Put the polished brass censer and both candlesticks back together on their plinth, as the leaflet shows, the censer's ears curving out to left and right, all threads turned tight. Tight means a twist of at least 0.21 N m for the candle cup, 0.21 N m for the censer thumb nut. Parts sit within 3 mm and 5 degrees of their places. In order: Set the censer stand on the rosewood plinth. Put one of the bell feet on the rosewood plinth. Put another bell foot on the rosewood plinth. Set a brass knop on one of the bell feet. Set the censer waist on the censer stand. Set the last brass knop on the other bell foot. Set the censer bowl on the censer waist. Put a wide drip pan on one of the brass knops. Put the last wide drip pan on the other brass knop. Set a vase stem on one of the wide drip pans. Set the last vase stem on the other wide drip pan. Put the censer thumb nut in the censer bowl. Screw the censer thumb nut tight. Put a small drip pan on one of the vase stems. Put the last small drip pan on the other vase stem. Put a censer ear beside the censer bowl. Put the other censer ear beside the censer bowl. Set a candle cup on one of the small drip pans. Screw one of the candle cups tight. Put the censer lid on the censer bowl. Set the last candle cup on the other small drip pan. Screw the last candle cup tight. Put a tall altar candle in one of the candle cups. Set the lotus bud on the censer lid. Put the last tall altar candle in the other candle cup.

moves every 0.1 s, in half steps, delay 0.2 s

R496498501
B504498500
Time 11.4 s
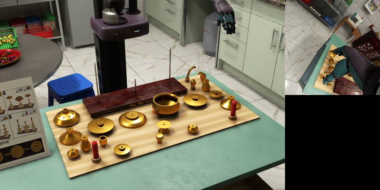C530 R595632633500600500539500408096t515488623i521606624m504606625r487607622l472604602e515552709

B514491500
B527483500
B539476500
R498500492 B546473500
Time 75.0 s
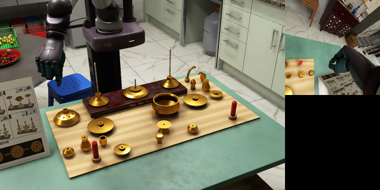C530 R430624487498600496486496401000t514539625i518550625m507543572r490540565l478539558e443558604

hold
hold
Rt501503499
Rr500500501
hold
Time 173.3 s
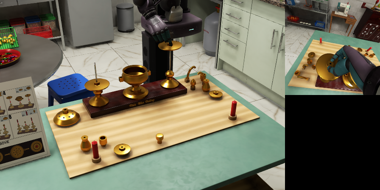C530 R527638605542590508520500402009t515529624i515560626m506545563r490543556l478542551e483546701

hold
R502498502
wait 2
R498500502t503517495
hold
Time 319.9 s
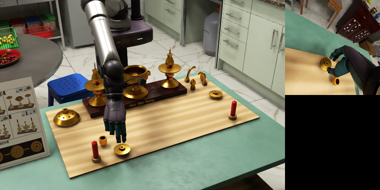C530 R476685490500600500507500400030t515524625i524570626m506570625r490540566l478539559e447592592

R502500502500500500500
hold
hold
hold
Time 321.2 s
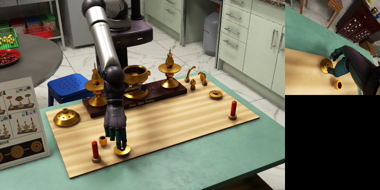C530 R477687490500600500507500400030t515524625i524570626m506570625r490540566l478539559e448593592

R499538504t500506500i500493500
R500530502t500505500i500493500m500495500
R500516502t500505500i500493500m500495500
Rt500500499i500493499m500495500
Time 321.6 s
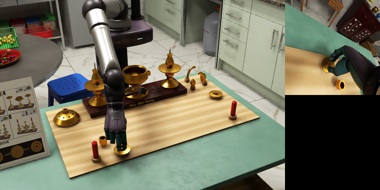C530 R477692490500600500507500400019t515530625i524563626m506565625r490540566l478539559e448597591

R499504504i500499499m500495500
Rt501506498i499496498m500499499
Rt501514497i499494498m500498498r500500498l501500499
Rt502520495i498491498m500495497r500500497l501501497
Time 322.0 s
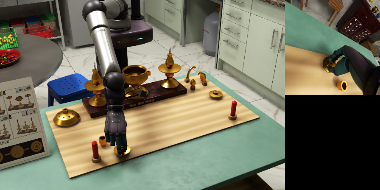C530 R477693490500600500507500400016t514529624i524559626m506560626r490540566l478539559e448597590

Rt502520494i498489497m500493497
R499500504r500500497
R499482508r500500497l500500498e503482505
R495458517l500500498e496458513
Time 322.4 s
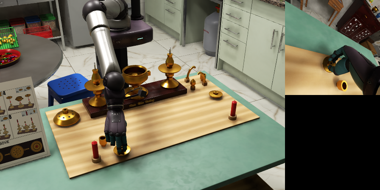C530 R476693490500600500507500400012t514532624i525559626m506561625r490540563l479540556e448597590

R484434542r500500497l500500498e487420528
R471424570500502500500r500500497l500501498
R464422591500504500500
R463424597t503518494i497489496r500501497l500501498
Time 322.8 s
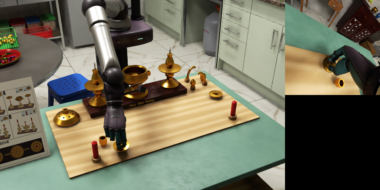C530 R475686494500600500507500400012t514533624i525559626m506561625r490540560l479540554e446585595

R464422599500504500500
R465422597e488398577
R465420597502504500500e487406583
R465420597t504518494r499501499l500501499e482414588
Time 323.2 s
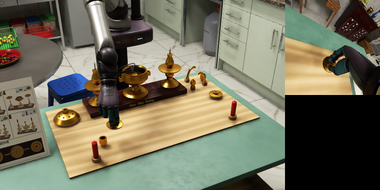C530 R469674509500600499505499400012t514533624i524559626m506561625r490541557l478541552e444569604

R465418595502504500500
R465418595
R465418595r500502499
R465418595502504498500
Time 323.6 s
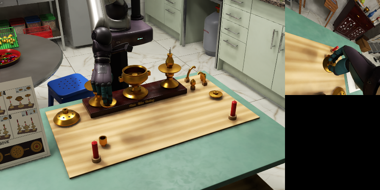C530 R462658528500600499502499400012t515533624i524559626m506561625r490542556l478542551e441549624

R465418595
R465418593500504500500e467460620
R465418593e476466626
R465422593500502500500e490470626
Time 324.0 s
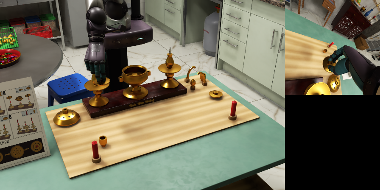C530 R456646542500600500500500400012t515533624i524559626m506561625r490543556l478542551e437541639

R465440593502502500500e496478617
R468462590502502500500e500486604
R476492569502502500500e494496568
R484516542e487502530
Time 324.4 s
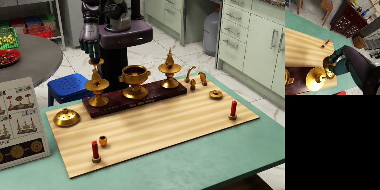C530 R449632561500600499498499400012t515533624i524559626m506561625r490543556l478542551e435535666

R495522517
hold
hold
hold
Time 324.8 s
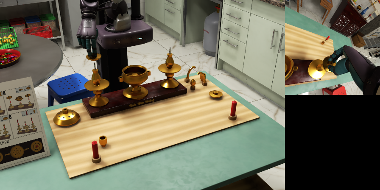C530 R446634568500600500497500400012t515533624i524559626m506561625r490543556l478542551e434535670

hold
R500500502
R500504502
R502510502
R502512502e489504492
R502512502e487506494
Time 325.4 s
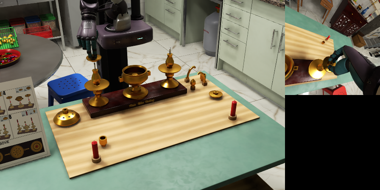C530 R446635568500600500497500400012t515533624i524559626m506561625r490543556l478542551e434535669

R500512500
R500512500
R500512500
R500512502
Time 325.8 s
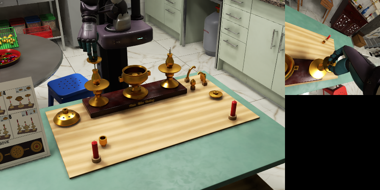C530 R446637568500600500497500400012t515533624i524559626m506561625r490543556l478542551e432536668

R500512502
R500512502
R500510500
R500512502
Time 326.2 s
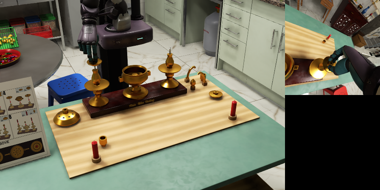C530 R446640568500600500497500400012t515533624i524559626m506561625r490543556l478542551e432536666

R502512502
R500512502
R500510500
R500512502
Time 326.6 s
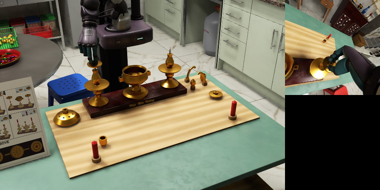C530 R446642568500600500497500400012t515533624i524559626m506561625r490543556l478542551e433536664

R502512502
R500512502
R500508500
hold
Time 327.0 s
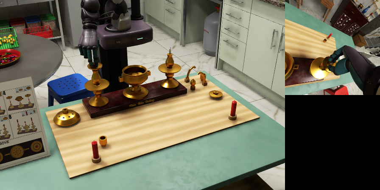C530 R446645568500600500497500400012t515533624i524559626m506561625r490543556l478542551e433536662

hold
hold
Rt503512497i498492497m500495498
R502496502500502500500t501503499i500498499m500499499
R508476503t500498500i500502500m500502500
